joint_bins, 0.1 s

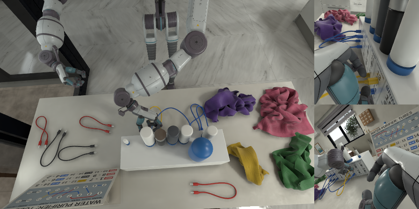R joints -25 64 17 97 -28 47 146, 475 -481 183, 9 90 -42, 98 -2 17, 12, tips 24 36 133, 26 81 136, 9 55 93. L joints 71 -5 -85 58 18 -106 168, 790 -118 87, 59 3 -81, 7 -100 1, 12, tips 22 -34 133, 26 -80 135, 9 -54 86. Torso joints 554. Base. Camera 1049 -53 970, -43 -2 -90, 6 100 -5

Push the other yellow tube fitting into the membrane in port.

128 128 128 128 128 128 128 25 128 128 128 128 128 128 128 128 128 127 131 127 134 126 129 129 20 128 128 128 128 129 128 128 128 128 128 128 128 128
